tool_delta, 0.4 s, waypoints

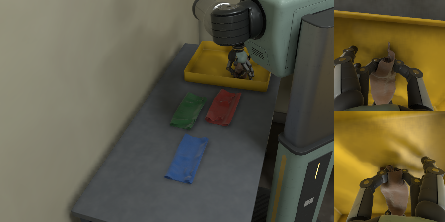R 344 969 1685, -1 100 0, 94 1 -35, 0, tips 0 -3 144, 23 77 145, 0 15 146, -23 87 142. L 286 970 1525, 0 100 0, -94 0 34, 0, tips 0 7 142, 23 -78 145, 0 -10 143, -23 -78 145. Base. Camera 998, -4 61 79, 100 7 0

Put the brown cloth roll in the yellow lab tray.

R500498500500500500499t500528480i500500500m500457471r500502498 L500502501t500477486i500500500m500533479r500499500 B500500500
